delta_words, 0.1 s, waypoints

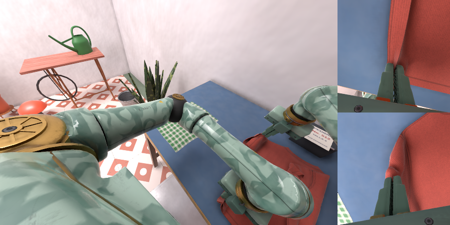R 411 399 264, -1 99 16, 59 13 -80, 2. L 190 459 57, -5 100 7, 60 9 -80, 4. Base. Head 39 46. Camera 1298, 0 72 70, 100 0 0

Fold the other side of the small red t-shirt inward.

R right 20 up 10 near 25 tipaway 2 ccw 1 tipleft 3 close 2 L right 5 up 4 near 7 tipaway 2 tipleft 1 open 1 B500500500 E499500
